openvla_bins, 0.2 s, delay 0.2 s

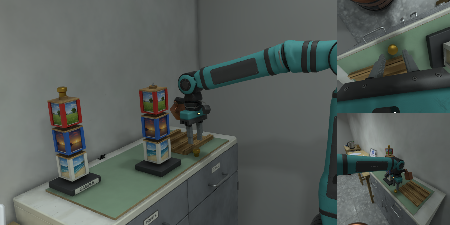R 106 105 1290, 8 97 22, -71 22 -67, 44. Camera 520, -6 -96 -26

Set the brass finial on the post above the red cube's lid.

128 128 128 128 128 128 102
